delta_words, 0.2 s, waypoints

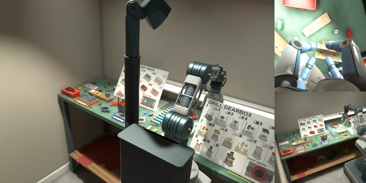R 469 693 1195, 0 100 0, 89 0 -45, 41, tips 0 -28 158, 33 0 158, 0 33 158, -32 0 158. Base. Camera 791, 1 41 91, 100 -1 0

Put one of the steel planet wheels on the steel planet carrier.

R right 4 down 1 away 7 tipaway 0 close 17t500505500i491500499m500491499r509500499 B500500500
